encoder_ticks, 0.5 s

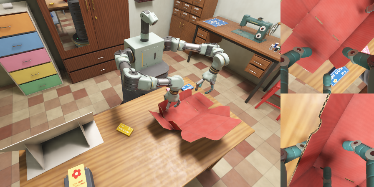R joints 104 21 -107 100 -104 93 -131, 467 -62 47, -6 -1 -100, 100 -2 -6, 67, tips 0 -42 146, 36 21 147, -36 21 147. L joints 92 41 -76 92 -115 117 -89, 515 178 133, -6 -27 -96, -22 -93 28, 67, tips 0 41 146, 36 -21 147, -36 -21 147. Torso joints 223. Base. Camera 942 -612 876, -59 37 -71, 53 85 1
3230,2283,835,3189,869,3103,560,67,0,-42,146,36,21,147,-36,21,147,3095,2511,1189,3094,744,3378,1041,67,0,41,146,36,-21,147,-36,-21,147,223,0,0,2048

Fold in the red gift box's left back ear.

3186,2275,817,3152,845,3067,552,67,0,-42,147,36,20,146,-36,21,147,3094,2510,1187,3092,742,3377,1040,67,0,42,146,36,-22,146,-36,-21,147,223,0,0,2048
